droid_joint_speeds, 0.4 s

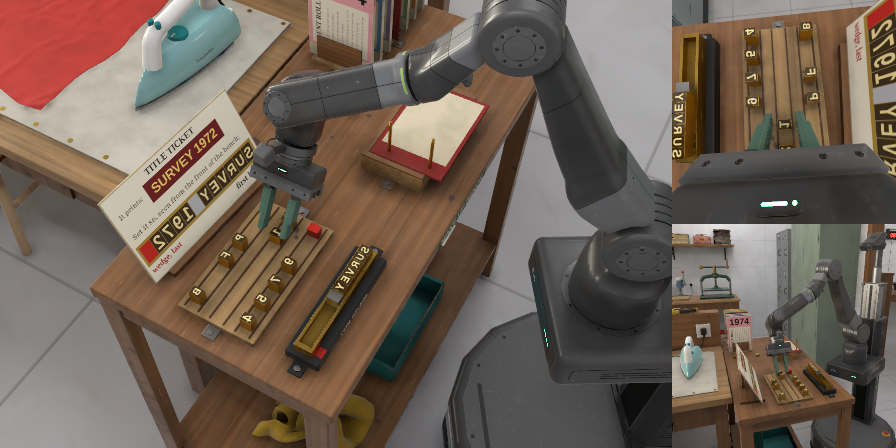R joints 13 41 74 36 60 90, 626 -71 56, 27 45 -85, 86 -51 0, 32. Torso joints 361. Base. Camera 533 726 1124, -1 -60 -80, -100 2 -1

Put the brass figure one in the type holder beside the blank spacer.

[0.00, 0.05, 0.03, 0.03, -0.07, -0.04, 0.71, 0.000, 0.000, 0.000, 0.000]
